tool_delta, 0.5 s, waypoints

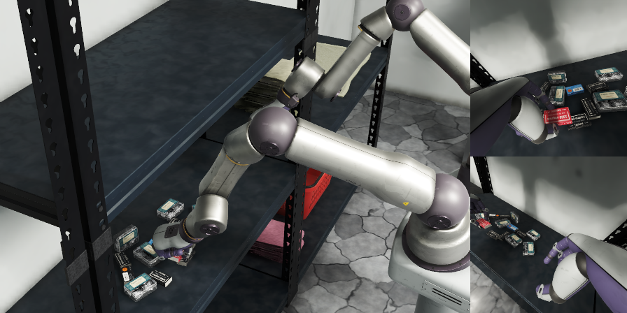R 82 1031 1568, 1 95 -30, -96 10 27, 22, tips 16 20 137, 25 82 138, 6 36 98, -11 30 88. L -148 1144 1261, 8 95 30, 98 -2 -18, 7, tips 17 -29 137, 24 -72 138, 5 -33 86, -11 -28 76. Camera 1811, 0 56 83, 100 0 0

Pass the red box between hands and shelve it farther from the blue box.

R561530526481561502501t500500500i500500500m500500499r500500499 L633518521511495530493t501495499i499505499m500500501r500500500
